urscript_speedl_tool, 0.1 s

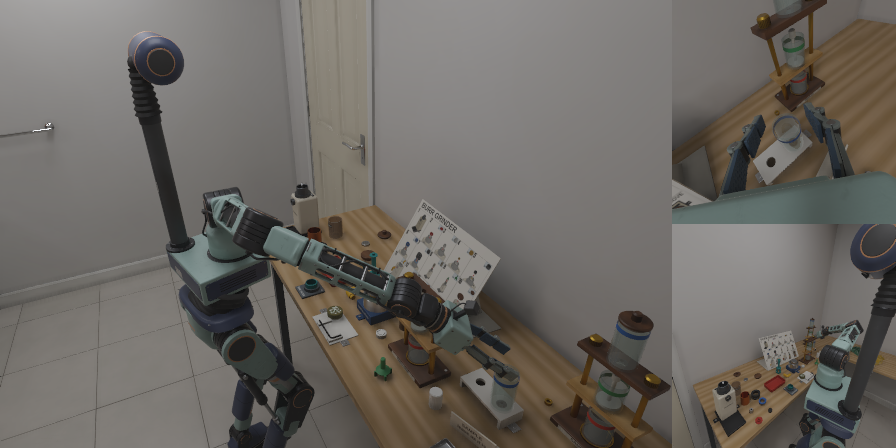R 347 775 761, 81 58 -9, -11 -1 -99, 70. Base. Camera 1737, -2 47 88, 100 5 0

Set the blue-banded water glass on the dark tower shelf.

speedl(in_tool([-0.028, -0.001, 0.021, 0.00, 0.00, 0.00]), a=5)
rq_move(125)
set_base([0.000, 0.000, 0.00])
